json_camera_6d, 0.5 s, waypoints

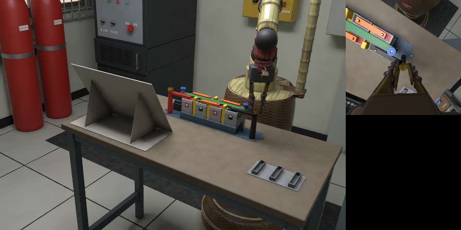R 334 -27 1438, -4 91 42, 100 5 -2, 25. Base. Camera 713, 2 -91 -42
{"arm": {"position": [0.334, -0.027, 1.438], "rotation": [0.035, -0.421, 0.907, 0.999, 0.049, -0.016], "gripper": 0.025}, "base": [0.000, 0.000, 0.000]}

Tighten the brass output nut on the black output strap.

{"arm": {"position": [0.334, -0.027, 1.438], "rotation": [0.000, -0.420, 0.908, 0.999, 0.036, 0.016], "gripper": 0.034}, "base": [0.000, 0.000, 0.000]}
